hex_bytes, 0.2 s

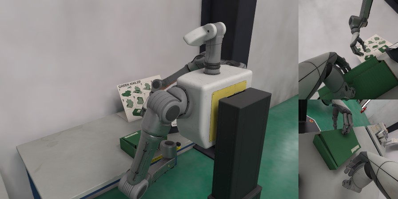R -25 791 1582, -6 93 36, -61 25 -75, 19, tips 16 33 134, 25 68 135, 6 68 135, -11 69 131. L -15 840 1355, -32 70 64, 42 71 -57, 53, tips 13 -14 134, 25 -82 135, 7 -84 135, -11 -83 132. Base. Camera 1726, -1 39 92, 100 3 0

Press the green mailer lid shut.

95D7A371C9E07156CFB747FE7E88008008168008008198008008158007F58708428008008006B47FC8118017F97BD8058017C68038007BA7F5800800800
